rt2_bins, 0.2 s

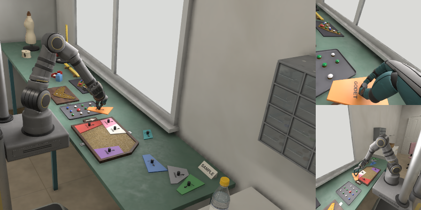R 438 140 850, -9 33 -94, 94 34 3, 3, tips 13 28 104, 13 50 105, 5 37 53. Base. Camera -314 -1453 1739, 53 73 -44, 83 -55 9

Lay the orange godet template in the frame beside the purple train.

0 103 125 128 128 127 178 255 128 128 128 128 128 128 128 128 128 128 128 128
